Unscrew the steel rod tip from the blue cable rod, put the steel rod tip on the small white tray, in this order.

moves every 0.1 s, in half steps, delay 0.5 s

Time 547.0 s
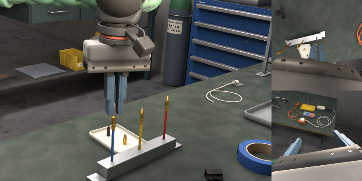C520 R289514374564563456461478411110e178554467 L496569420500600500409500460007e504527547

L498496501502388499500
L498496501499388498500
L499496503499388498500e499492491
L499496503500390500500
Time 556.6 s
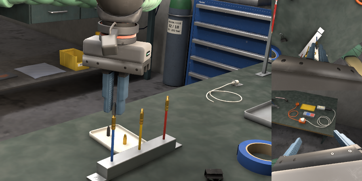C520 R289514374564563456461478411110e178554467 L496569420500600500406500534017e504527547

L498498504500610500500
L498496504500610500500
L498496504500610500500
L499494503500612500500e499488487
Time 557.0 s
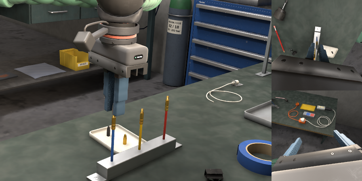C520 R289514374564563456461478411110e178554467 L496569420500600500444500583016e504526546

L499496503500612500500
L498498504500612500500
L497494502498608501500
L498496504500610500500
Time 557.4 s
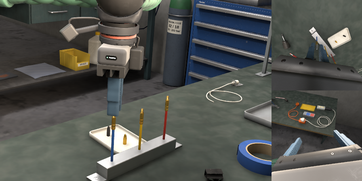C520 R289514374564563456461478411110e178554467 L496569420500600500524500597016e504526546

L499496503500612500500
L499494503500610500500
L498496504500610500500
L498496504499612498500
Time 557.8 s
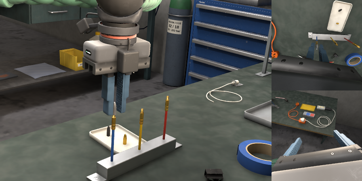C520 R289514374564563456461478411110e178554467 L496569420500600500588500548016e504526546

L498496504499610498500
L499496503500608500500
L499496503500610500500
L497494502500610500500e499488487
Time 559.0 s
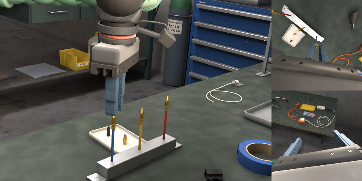C520 R289514374564563456461478411110e178554467 L496569420500600500458500409016e504526546

L499496503500522500500
L499496503500462500500
L499496503499414498500
L499496503499394498500
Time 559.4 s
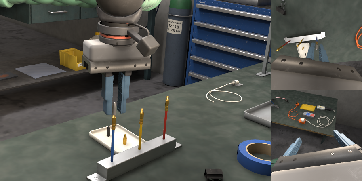C520 R289514374564563456461478411110e178554467 L496569420500600500405500469016e504526546

L499496503500390500500
L499496503500390500500
L499496503500390500500e498484485
L499496503500388500500
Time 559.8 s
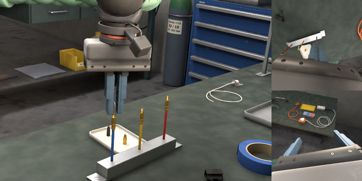C520 R289514374564563456461478411110e178554467 L496569420500600500405500468007e504526546

L498496501500392500500
L498496501499390498500
L498496501499390498500
L498496501500390500500
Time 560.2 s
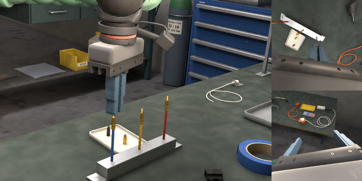C520 R289514374564563456461478411110e178554467 L496569420500600500460500408007e504526546

L498496501500388500500e499488487
L498496501500388500500
L498496501500392500500
L498496501499388498500
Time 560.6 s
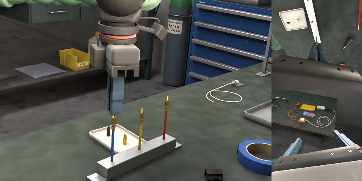C520 R289514374564563456461478411110e178554467 L496569420500600500540500408007e504526546

L498496501499388498500
L498496501498390501500
L498496501498390501500
L498496501499392498500
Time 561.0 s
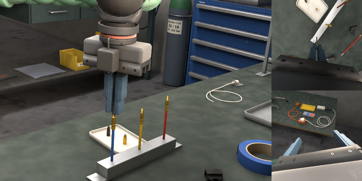C520 R289514374564563456461478411110e178554467 L496569420500600501595501468007e504526546

L498496501499388498500
L498496501500390500500
L498496501498390501500
L499496503499390498500
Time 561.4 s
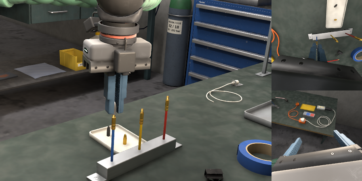C520 R289514374564563456461478411110e178554467 L496569420499600500587500549007e504526546

L499496503499390498500
L498496501500388500500e499488487
L498496501500390500500
L499496503499390498500
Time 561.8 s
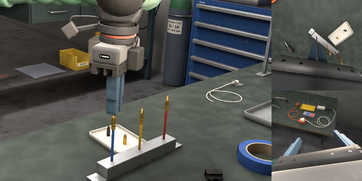C520 R289514374564563456461478411110e178554467 L496569420499600501523499597007e504526546

L499496503499396498500
L499496503500434500500
hold
hold
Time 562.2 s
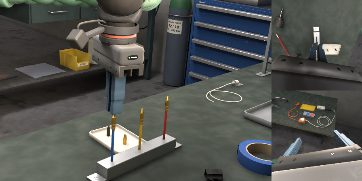C520 R289514374564563456461478411110e178554467 L496569420499600500444499583007e504526546

hold
L499496503499496498510
L499496503499500498509
L499496503500542500500
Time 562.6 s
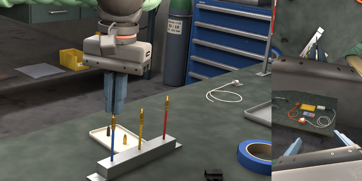C520 R289514374564563456461478411110e178554467 L496569420500600500407499536007e504526546

L497494502500586500500
L497494502500606500500
L498496504500610500500
L498496504500608500500
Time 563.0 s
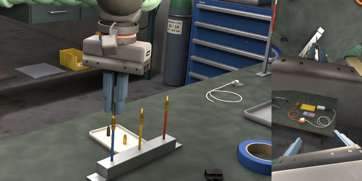C520 R289514374564563456461478411110e178554467 L496569420500600500406500534017e504526546

L498496504500608500500
L498496504500610500500
L499496503500608500500
L499496503500608500500e499488487
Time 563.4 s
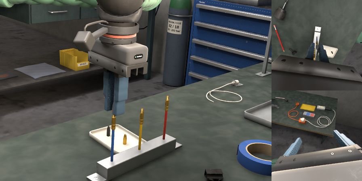C520 R289514374564563456461478411110e178554467 L496569420500600500444500583016e504526546

L498494504500608500500
L498498504500610500500
L498494501500610500500
L498496504500608500500
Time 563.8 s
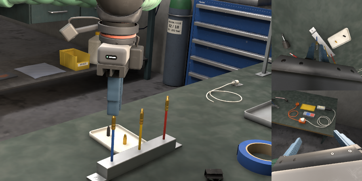C520 R289514374564563456461478411110e178554467 L496569420500600500523500597016e504526546

L498494504500610500500
L498496504500610500500
L499496503500612500500
L499496503500610500500
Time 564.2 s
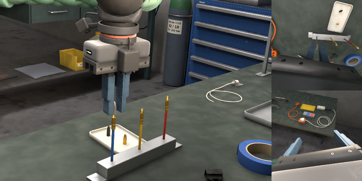C520 R289514374564563456461478411110e178554467 L496569420500600500586500551016e504526546

L498494504500610500500
L497496502500610500500
L498496504500610500500
L499496503500610500500e499490487
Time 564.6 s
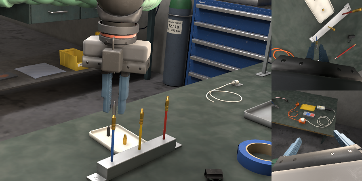C520 R289514374564563456461478411110e178554467 L496569420500600500596500472016e504526546

L499496503500608500500
L498498504500610500500
L497494502498608501500
L498496504498610501500
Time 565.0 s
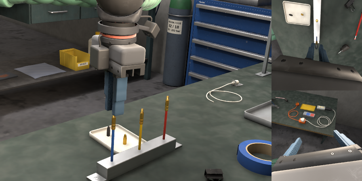C520 R289514374564563456461478411110e178554467 L496569420500600501543501410016e504526546

L499496503499610498500
L499496503499608498500
L497494502500602500484
L498494504500568500500
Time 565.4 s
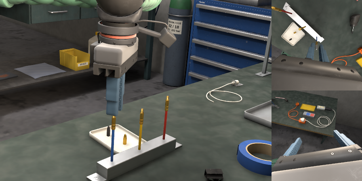C520 R289514374564563456461478411110e178554467 L496569420500600501464501407016e504526546

L499496503500522500500
L499496503500462500500
L499496503500416500500
L498496504500396500500
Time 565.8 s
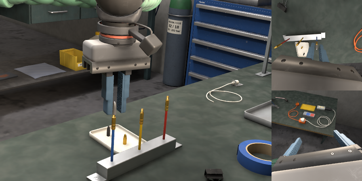C520 R289514374564563456461478411110e178554467 L496569420500600500408500462016e504526546

L498496504500392500500
L498496504500390500500
L498496504500392500500
L498496504500390500500e499488487
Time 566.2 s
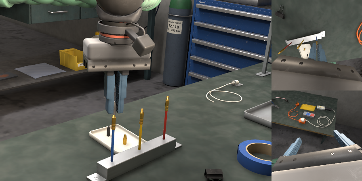C520 R289514374564563456461478411110e178554467 L496569420500600500408500461007e504526546

L497496502500392500500
L497496502500390500500
L497496502500392500500
L498496501500390500500
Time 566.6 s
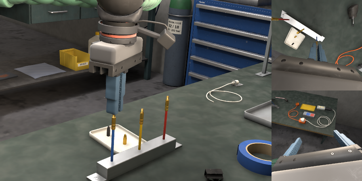C520 R289514374564563456461478411110e178554467 L496569420500600500465500406007e504526546

L498496501500390500500
L498496501500390500500
L498496501500390500500
L498496501500390500500
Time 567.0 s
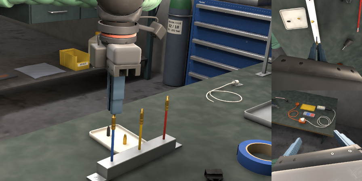C520 R289514374564563456461478411110e178554467 L496569420500600500545500411007e504526546

L498496501497392499500
L498496501497390499500e499492491
L498496501500392500500
L498496501500392500500
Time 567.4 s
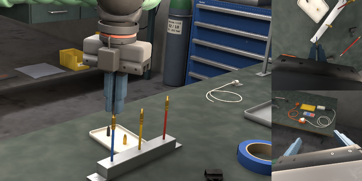C520 R289514374564563456461478411110e178554467 L496569420500600501596500472007e504526546

L498496501497390499500
L500496500497390499500
L500496500500392500500
L500496500500392500500
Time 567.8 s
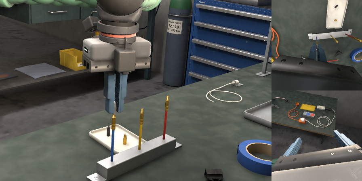C520 R289514374564563456461478411110e178554467 L496569420500600500586500551007e504526546

L499496503499392498500
L499496503499392498500e499492491
L499496503499390498500
L499496503500390500500
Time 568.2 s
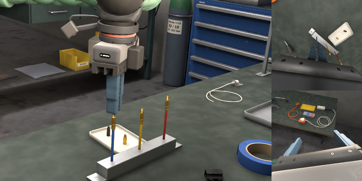C520 R289514374564563456461478411110e178554467 L496569420499600500520500598007e504526546

L499496503500400500500
L499492503499438498500
L499490503
L498490504
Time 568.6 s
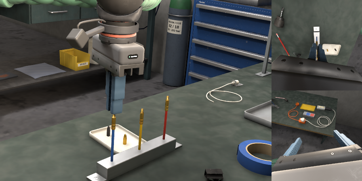C520 R289514374564563456461478411110e178554467 L496569420500600500442500581007e504526546

L498494504500500500500
hold
hold
L498486504500506500500
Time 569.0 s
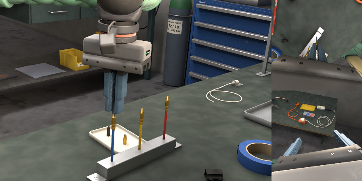C520 R289514374564563456461478411110e178554467 L496568420500600500407500536007e504526546

L498474504500514500500
L498464513500524500500
L500462523500532500500
L502468546500536500500
R499496503 L504478565500538500500
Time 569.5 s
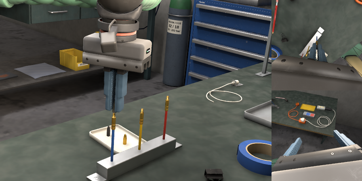C520 R289514374564563456461478411110e178554467 L496568420500600500407500536007e504526546

L506494583500538500500e503572545
L506506595502538499500
L503524598503538501500
L503536594503538501500
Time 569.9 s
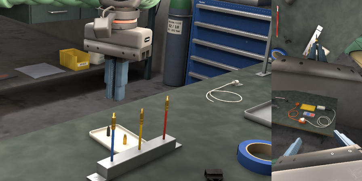C520 R289514374564563456461478411110e178554467 L496562422500600500414500550007e504528548

L504556580502536499500
L504574565502536499500e484568554
R497498502 L502588543503526501500e486548546
L500592523500516500500e488532535
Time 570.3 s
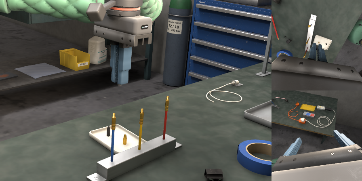C520 R289514374564563456461478411110e178554467 L498561439500600499432501573007e505547559

L497576511e497506525
L497548507e506478517
L498522504e509470507
L498506501e507474500
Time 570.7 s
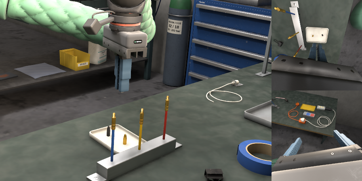C520 R289514374564563456461478411110e178554466 L499573456500600500454500589007e501567572

L498498501e506482494
hold
hold
R499496503
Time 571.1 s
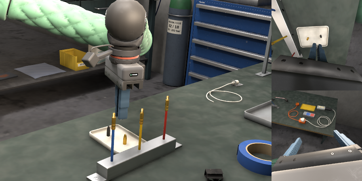C520 R289514374564563456461478411110e178554467 L499589459500600500461500592007e500571580

L499498503
L499506503
L500514500
L500522500
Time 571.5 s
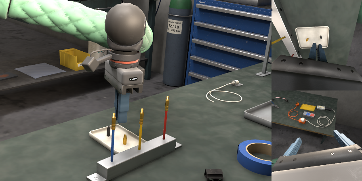C520 R289514374564563456461478411110e178554467 L499591459500600500461500592007e500568581

L498524501
L499520503
L499516503
L498510501
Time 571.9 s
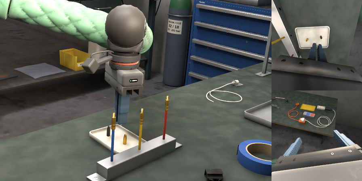C520 R289514374564563456461478411110e178554466 L499592459500600500461500592007e500569582

L498506501
L499502503
L498500504
hold
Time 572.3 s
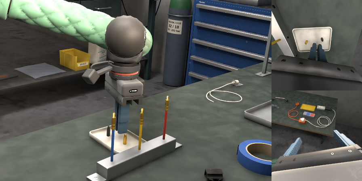C520 R289514374564563456461478411110e178554466 L499598459500600500461500592007e500570582

hold
hold
L499500503501500502511
hold
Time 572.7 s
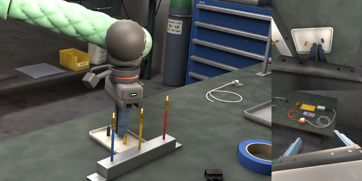C520 R289514374564563456461478411110e178554466 L499599459500600500461500592007e500570583

L499500503500500500500
hold
L497486502
L497470502
L498448501498500497500e507480484
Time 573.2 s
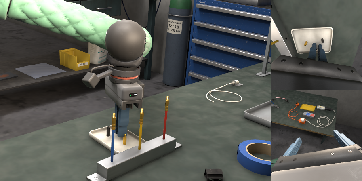C520 R289514374564563456461478411110e178554466 L499599459500600500461500592018e500570583

L498426501494500494503e507478489
L498420501488500488508
L499428503482500478500
L499436503479500473506
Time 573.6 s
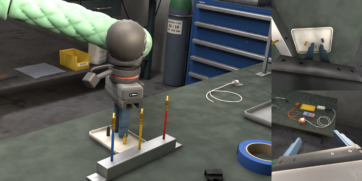C520 R289514374564563456461478411110e178554466 L499598459500600500461500592018e500570583

L496438505477500474500
L492442507477500474506e497506514
L489444509476500472500e496506516
L485446514476500472506e494510517
